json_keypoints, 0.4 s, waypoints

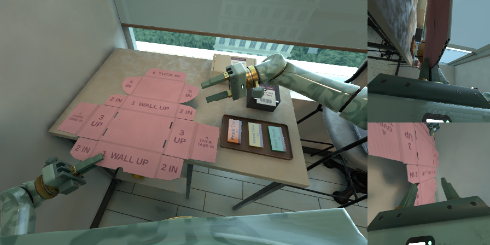R 495 -111 199, -6 94 -33, 0 33 94, 60. L 320 231 123, 47 -88 5, -5 2 100, 3. Base. Camera 113 -5 583, 57 -4 -82, -7 -100 0
{"right": {"points": [502.1, -224.2, 238.6, 495.5, -124.4, 161.2, 495.3, -97.9, 236.7]}, "left": {"points": [263.5, 337.1, 117.3, 319.1, 231.5, 134.1, 320.2, 231.0, 111.4]}, "base": [0.0, 0.0, 0.000]}

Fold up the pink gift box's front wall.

{"right": {"points": [509.6, -216.9, 178.1, 493.2, -98.6, 136.3, 492.2, -97.5, 216.3]}, "left": {"points": [226.7, 345.5, 156.5, 282.9, 240.8, 176.5, 284.8, 240.0, 156.6]}, "base": [0.0, -0.1, 0.000]}
